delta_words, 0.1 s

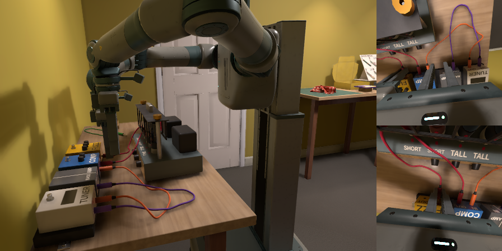R -287 328 854, 1 100 1, 26 0 -96, 12. L -217 250 696, 0 100 0, 26 0 -96, 29. Base. Camera 377, -1 26 96, 100 3 0

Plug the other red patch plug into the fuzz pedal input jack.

R left 13 down 1 near 4 tipaway 0 close 12 L left 1 down 1 tipaway 0 B500500500
